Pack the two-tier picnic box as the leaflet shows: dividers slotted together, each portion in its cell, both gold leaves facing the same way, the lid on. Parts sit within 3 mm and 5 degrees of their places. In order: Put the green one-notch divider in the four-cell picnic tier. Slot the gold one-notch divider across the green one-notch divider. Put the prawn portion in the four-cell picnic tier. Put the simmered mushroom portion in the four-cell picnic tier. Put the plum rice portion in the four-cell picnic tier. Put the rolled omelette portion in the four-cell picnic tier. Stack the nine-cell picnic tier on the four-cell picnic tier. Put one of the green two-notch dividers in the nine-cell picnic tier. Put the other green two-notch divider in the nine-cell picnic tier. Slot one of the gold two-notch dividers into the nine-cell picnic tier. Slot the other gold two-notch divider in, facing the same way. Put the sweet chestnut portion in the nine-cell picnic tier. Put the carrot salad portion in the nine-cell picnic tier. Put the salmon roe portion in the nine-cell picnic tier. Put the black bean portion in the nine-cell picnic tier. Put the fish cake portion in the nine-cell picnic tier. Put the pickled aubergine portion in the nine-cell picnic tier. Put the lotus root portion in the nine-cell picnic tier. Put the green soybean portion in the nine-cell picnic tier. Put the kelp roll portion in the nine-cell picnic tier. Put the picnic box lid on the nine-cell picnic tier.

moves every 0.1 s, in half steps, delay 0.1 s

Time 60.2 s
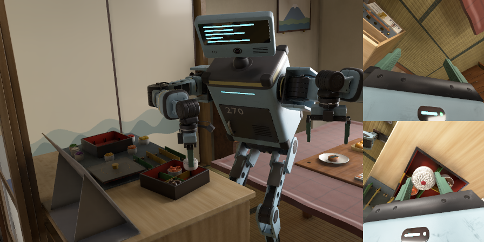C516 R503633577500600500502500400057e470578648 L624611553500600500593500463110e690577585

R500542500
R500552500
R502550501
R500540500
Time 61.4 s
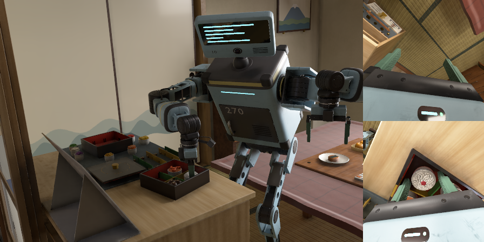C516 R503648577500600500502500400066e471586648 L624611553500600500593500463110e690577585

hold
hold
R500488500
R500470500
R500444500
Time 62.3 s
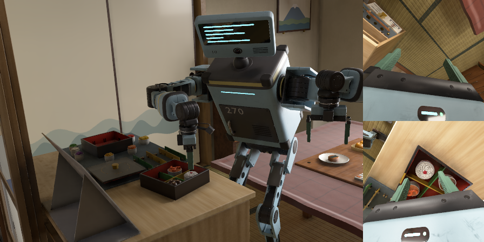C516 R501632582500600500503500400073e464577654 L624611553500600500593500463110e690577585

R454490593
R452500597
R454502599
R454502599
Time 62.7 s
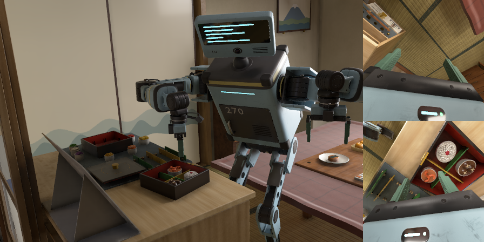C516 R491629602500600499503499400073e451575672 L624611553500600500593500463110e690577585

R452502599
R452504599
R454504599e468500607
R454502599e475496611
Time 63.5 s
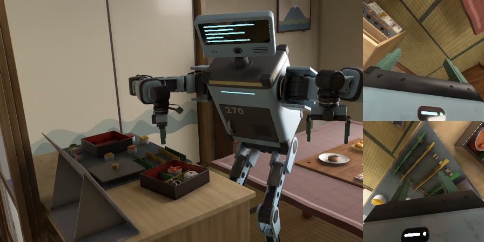C516 R471629641500600499502499400073e440576713 L624611553500600500593500463110e690577585

R455500595
R454500597
R452500597
R453500595
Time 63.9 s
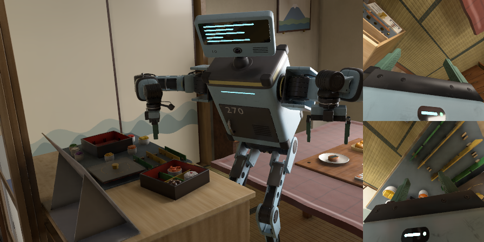C516 R460630666500600499503499400073e447577745 L624611553500600500593500463110e690577585

R453500595
R455500595
R455500595e561506585
R457502590e559510572
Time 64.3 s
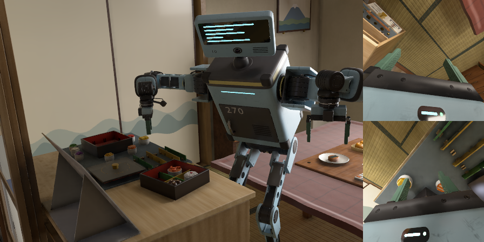C516 R450630687500600500503500400073e460578766 L624611553500600500593500463110e690577585

R462500579e553510556
R472500557
R482502534
R491500516
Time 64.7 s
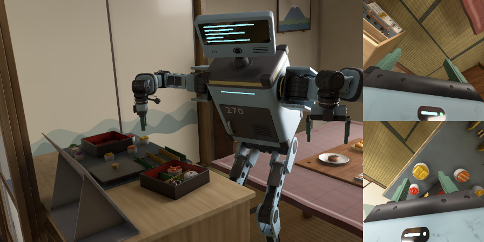C516 R443630702500600500503500400073e469579775 L624611553500600500593500463110e690577585

hold
hold
hold
hold
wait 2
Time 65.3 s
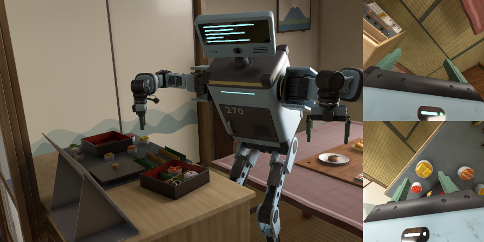C516 R442630703499600500502500400073e469579775 L624611553500600500593500463110e690577585

R500512500
R499526498
R497544497
R497556497
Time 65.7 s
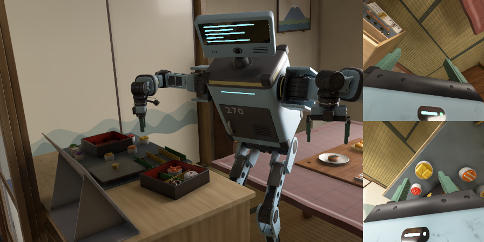C516 R442635702500600500502500400073e469579775 L624611553500600500593500463110e690577585

R498558499
R500552500
R502538501
R500522500
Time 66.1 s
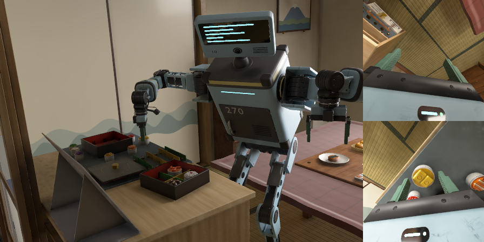C516 R441646702500600500502500400073e468578774 L624611553500600500593500463110e690577585

R500510500
hold
hold
R500500500501500498480
hold
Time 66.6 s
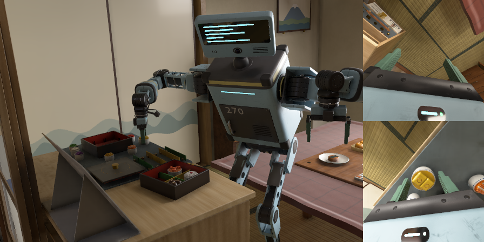C516 R441648702500600500502500400073e468578774 L624611553500600500593500463110e690577585

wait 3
R500500500500500500496
hold
hold
R500486500e503508505
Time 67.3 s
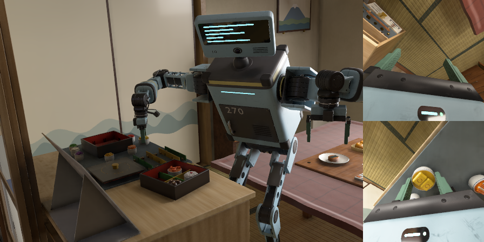C516 R441648702500600500502500400057e467578774 L624611553500600500593500463110e690577585

R501470498
R500446494
R502426486
R509428459
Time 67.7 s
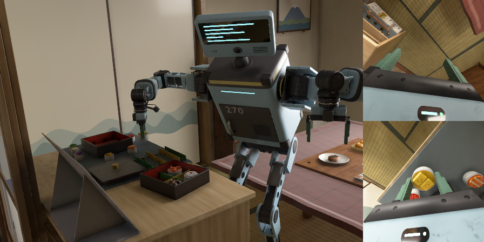C516 R442637701500600500502500400057e468579774 L624611553500600500593500463110e690576585

R516442428
R520464406
R522484398
R522498396
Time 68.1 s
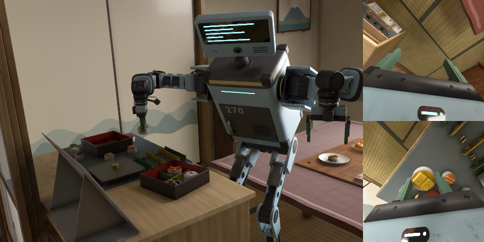C516 R446628682500600501502501400057e455577759 L624611553500600500593500463110e690576585

R522504396
R523504394498498501500
R525504395
R524504397e469494396
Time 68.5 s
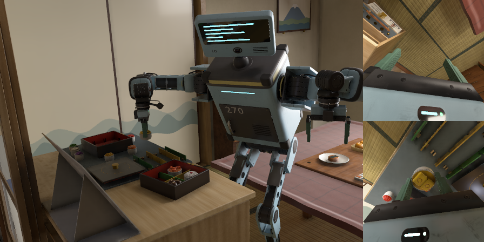C516 R451629660500600500503500400057e444577737 L624611553500600500593500463110e690576585

R522504396
R523504394
R522504396
R522504396
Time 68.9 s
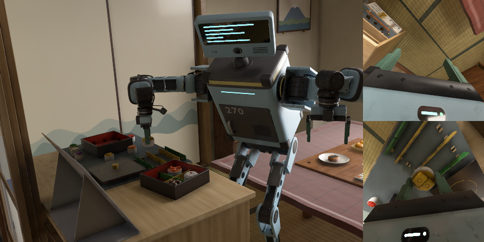C516 R456630637500600500503500400057e440577713 L624611553500600500593500463110e690577585

R522504396
R524504397e515498392
R524504397e522494396 Le500500500
R523504394
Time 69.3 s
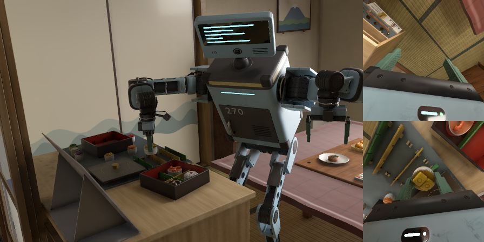C516 R461631614500600501503501400057e443577689 L624611553500600500593500463110e690577585

R523502394
R522506396
R522504396
R521504402
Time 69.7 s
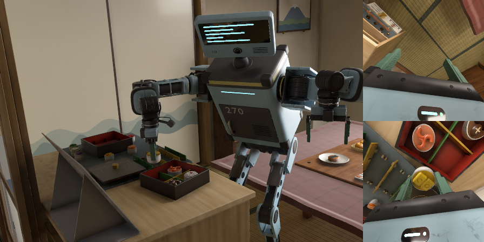C516 R466632591500600500503500400057e453577668 L624611553500600500593500463110e690577585

R518504414
R513502439
R508502463
R500500484
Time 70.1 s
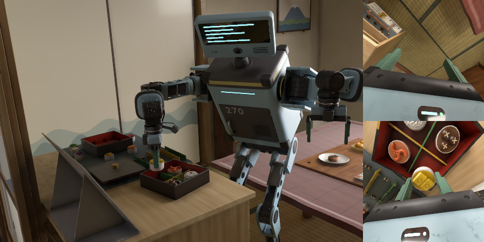C516 R470632577500600500503500400057e463578655 L624611553500600500593500463110e690577585

R499500496
hold
hold
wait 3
R500510500
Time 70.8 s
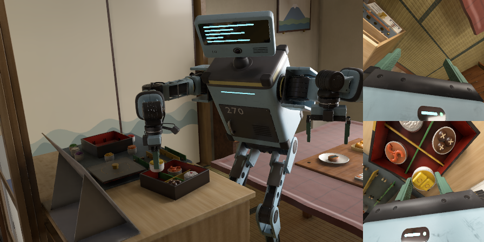C516 R470632577500600500503500400057e464578654 L624611553500600500593500463110e690577585

R501524498
R501542498
R500552500
R500552500
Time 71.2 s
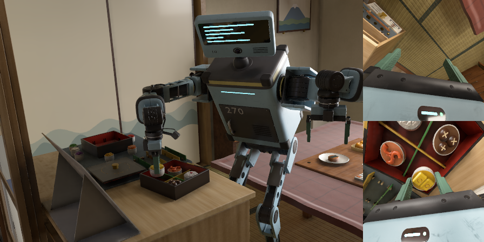C516 R470641577500600500503500400057e464582654 L624611553500600500593500463110e690577585

R500542500
R502528501
R502516501
R500508500
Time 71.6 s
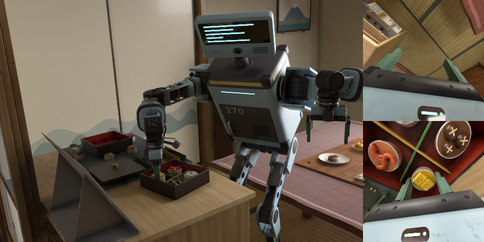C516 R470648577500600500503500400057e465586654 L624611553500600500593500463110e690577585

hold
hold
R500502500500500500514
R500502500500500500509
hold
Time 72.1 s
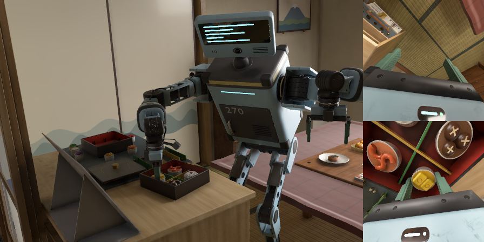C516 R470648577500600500503500400061e465586654 L624611553500600500593500463110e690577585

hold
hold
hold
R500486500
R500468500
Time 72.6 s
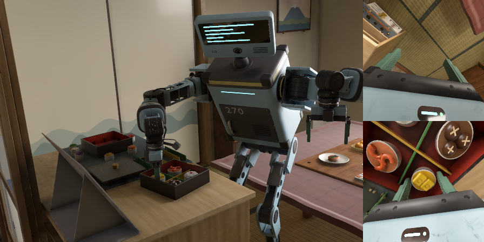C516 R470647577500600500503500400066e465585654 L624611553500600500593500463110e690577585

R500440500
R496422507500502500460
R485422533500508500460
R472438563500514500460
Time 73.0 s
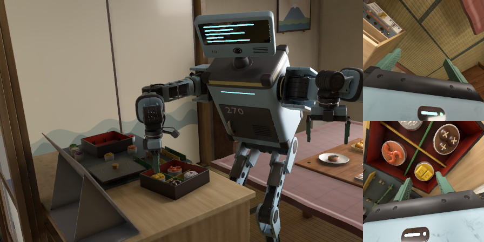C516 R468632579500600500501500400047e461578657 L624611553500600500593500463110e690577585

R464464585502520501469e441474579
R458482598502522501500
R459492603501522498500
R457492604501524498500
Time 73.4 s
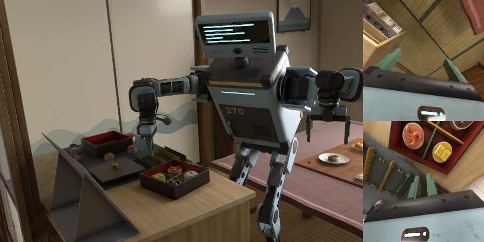C516 R460627599500600499485499401016e448575676 L624611553500600500593500463110e690577585

R457492604502524501500
R457494602502522501500
R457494602501522498500
R457494602501524498500
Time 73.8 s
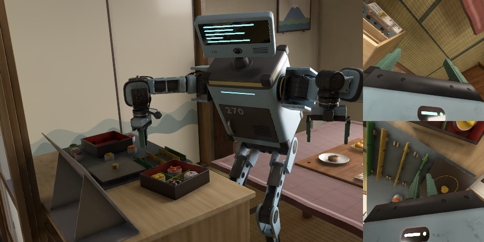C516 R451625621500600499469499405016e442575699 L624611553500600500593500463110e690577585

R459492605502524501500e492492606
R459492603502522501500
R458492600502522501500
R457494602502524499500
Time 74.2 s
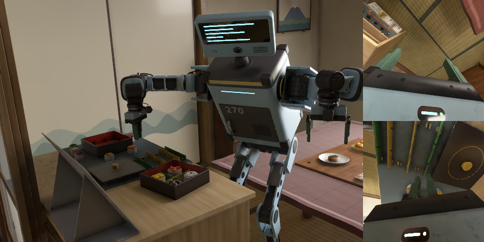C516 R442624644500600500453500412016e441574721 L624611553500600500593500463110e690576585

R457492602500524500500
R460492601500522500500
R459492603502522501500
R457492602502522499500
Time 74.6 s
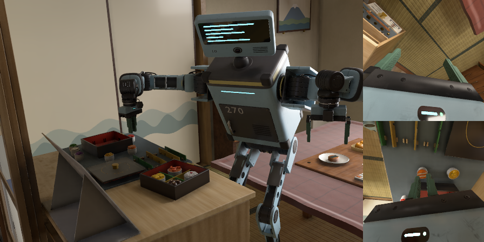C516 R434622663500600500440500420016e444575737 L624611553500600500593500463110e690576585

R458492600500522500500
R458494598500522500500
R462494593502522501500
R468494578502518501500
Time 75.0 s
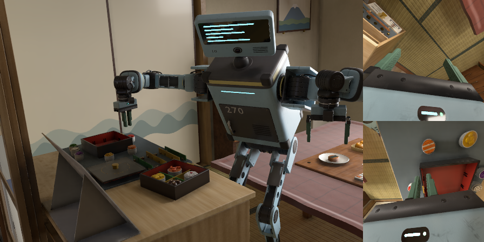C516 R425621685500600500427500431016e452577755 L624611553500600500593500463110e690576585

R476494556500512500500e522508533
R487496534500508500500e511508520
R493498517e504504509
Re501500502
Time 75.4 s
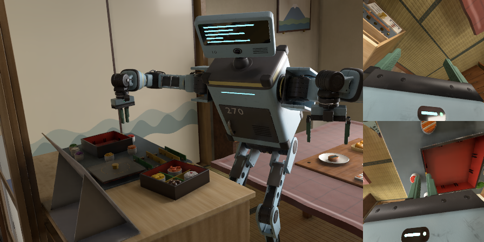C516 R420620696500600500422500438016e458578763 L624611553500600500593500463110e690577585

hold
hold
hold
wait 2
R495510503
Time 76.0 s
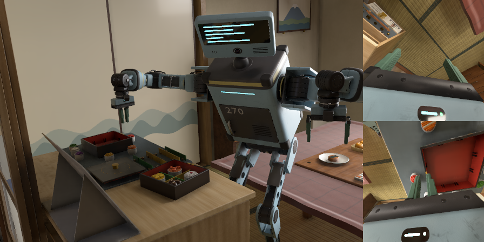C516 R420620696500600500422500438016e458578763 L624611553500600500593500463110e690577585

R489524509
R478544519
R473558524
R478564521
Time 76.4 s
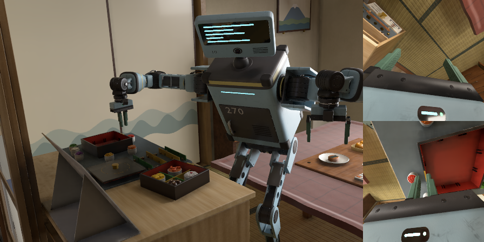C516 R416628700500600500422500438016e459578764 L624611553500600500593500463110e690577585

R486562515
R494550507
R499538502
R500528500
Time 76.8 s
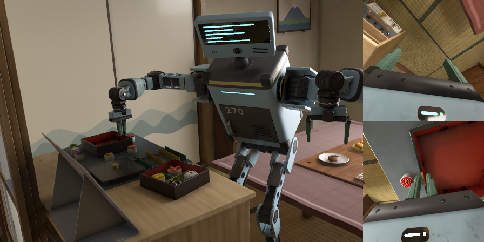C516 R414640702500600500422500438016e459578765 L624611553500600500593500463110e690577585

R500522500
R500520500
R500520500
R500520500
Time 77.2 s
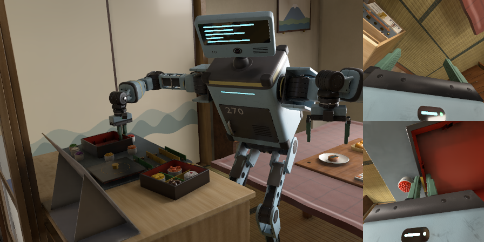C516 R414644702500600500422500438016e459578764 L624611553500600500593500463110e690577585

R500516500
R500510500
hold
hold
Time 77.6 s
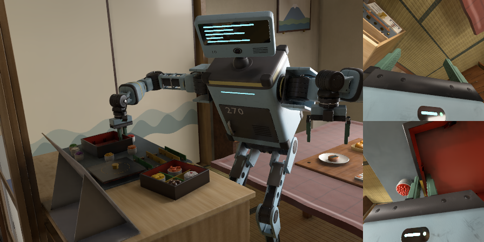C516 R414647702500600500422500438016e458579764 L624611553500600500593500463110e690577585

R500498500500500500484
hold
hold
hold
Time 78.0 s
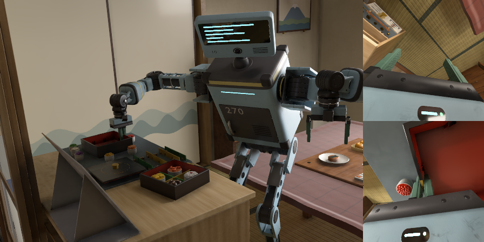C516 R414647702500600500421499438006e459579764 L624611553500600500593500463110e690577585

hold
hold
R501486498
R501470498
R499440498e503504503 Le500498500
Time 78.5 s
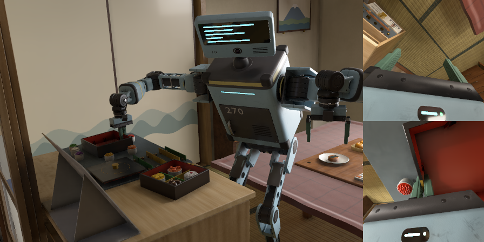C516 R414644702501600501422501438006e458578764 L624611553500600500593500463110e690577585

R502416492
R519420468
R539440440499498502500
R551468419499496502500
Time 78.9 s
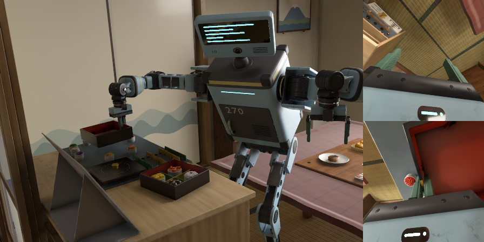C516 R417630697501600501421501438006e458578764 L624611553500600500593500463110e690577585

R559490408498496501500
R561502407498496501500
R561502407498496501500
R561502407498496501500
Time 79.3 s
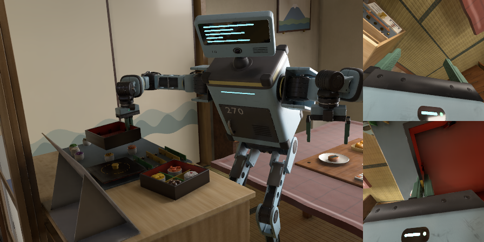C516 R432628675501600501423501436006e449578750 L624611553500600500593500463110e690577585

R561500407498496501500e468492429
R561500407498496501500e470488419
R561500407498496501500e475490412
R559502408498496501500e479496409
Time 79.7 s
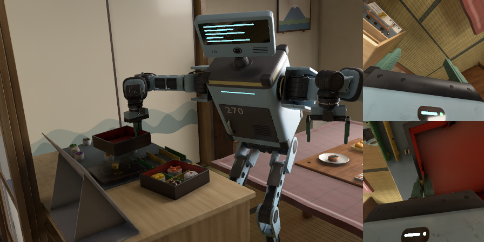C516 R445629655501600501425502434006e443576732 L624611553500600500593500463110e690577585

R559502406e484496406
R561502407498496501500e490496400
R561500407e497498398
R560500409497496503500e505496400
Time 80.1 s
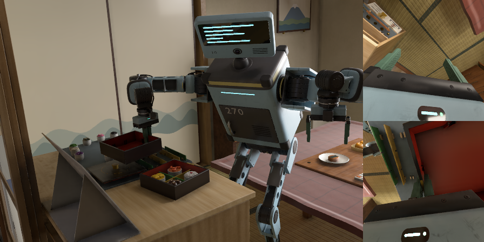C516 R458630635501600502427502432006e440575710 L624611553500600500593500463110e690578585

R561500407495496503500e511498401
R561502407498496501500e518500399
R559500408498496501500e526498399
R559498406e533496401
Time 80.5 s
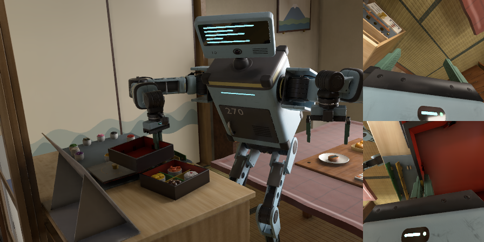C516 R472630615501600501429502430006e444575687 L624611553500600500593500463110e690577585

R561502407498496501500e542498402
R560504409
R559502408497496503500
R555502414
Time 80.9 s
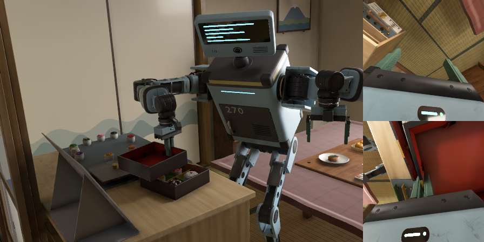C516 R485631594501600502430502428006e455576665 L624611553500600500593500463110e690576585

R549500422
R534500445498498501500
R520500464
R506498485
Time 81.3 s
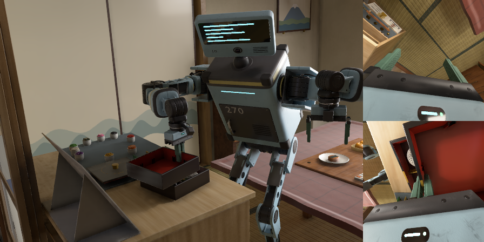C516 R493632582501600502431502427006e465576653 L624611553500600500593500463110e690576585

hold
R498498499495500503500
hold
R500498500
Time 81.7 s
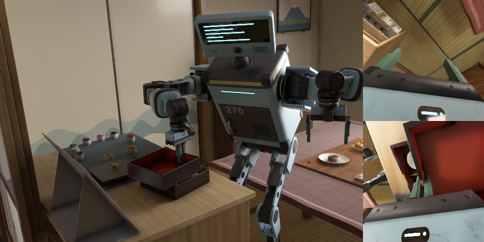C516 R494632581501600500431501427006e465576653 L624611553500600500593500463110e690576585

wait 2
R504496507497500503500
R510498515495500503500
R517498528493500502500
R523500537494500500500
